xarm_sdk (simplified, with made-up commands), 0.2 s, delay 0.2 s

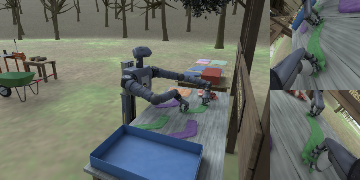R 483 143 816, 2 0 -100, 78 62 2, 16, tips 14 17 124, 23 48 125, 6 48 125, -10 40 66, -21 39 60. L 602 394 817, 14 -2 -99, -3 100 -2, 1, tips 15 -35 126, 23 -53 126, 7 -50 127, -10 -40 66, -22 -39 60. Base. Camera 1095 -1395 1616, -59 73 -34, 79 62 -2
right.set_servo_cartesian([483.5, 143.4, 815.6, 179.0, 0.6, 128.4])
right.set_gripper_position(144)
right.move_thumb(14.5, 17.0, 124.4)
right.move_index(23.3, 48.1, 124.9)
right.move_middle(6.4, 48.5, 125.2)
right.move_ring(-9.8, 40.3, 66.1)
right.move_little(-21.4, 39.1, 59.6)
left.set_servo_cartesian([602.3, 393.6, 817.2, -178.7, 8.1, -177.9])
left.set_gripper_position(9)
left.move_thumb(14.6, -35.5, 125.7)
left.move_index(23.5, -53.0, 125.8)
left.move_middle(6.8, -50.0, 127.0)
left.move_ring(-9.6, -40.5, 66.1)
left.move_little(-21.5, -38.9, 59.8)
base.move(0.0, 0.0, 0.0)

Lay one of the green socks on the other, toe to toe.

right.set_servo_cartesian([484.6, 144.8, 820.8, 179.1, 0.6, 128.3])
right.set_gripper_position(0)
right.move_thumb(19.1, 63.5, 107.4)
right.move_index(17.5, 29.8, 115.6)
right.move_middle(3.4, 29.6, 113.7)
right.move_ring(-9.8, 40.3, 63.1)
right.move_little(-20.4, 39.1, 56.6)
left.set_servo_cartesian([601.1, 394.2, 820.9, -179.0, 7.9, -177.9])
left.set_gripper_position(0)
left.move_thumb(17.6, -63.1, 114.9)
left.move_index(21.0, -40.8, 120.8)
left.move_middle(4.8, -36.7, 119.0)
left.move_ring(-9.6, -40.5, 63.1)
left.move_little(-20.5, -39.9, 57.8)
